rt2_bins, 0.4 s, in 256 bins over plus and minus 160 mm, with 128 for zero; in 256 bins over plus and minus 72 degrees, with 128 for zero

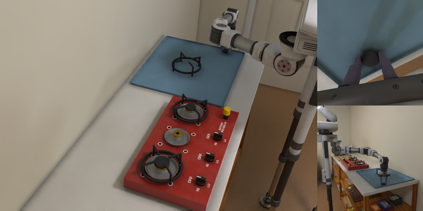R 590 -491 25, 0 1 -100, 94 -35 0, 37. Base. Camera 280 1518 1164, 26 -74 -62, -93 -36 4

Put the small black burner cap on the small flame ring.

0 129 164 147 128 128 128 180 128 128 128
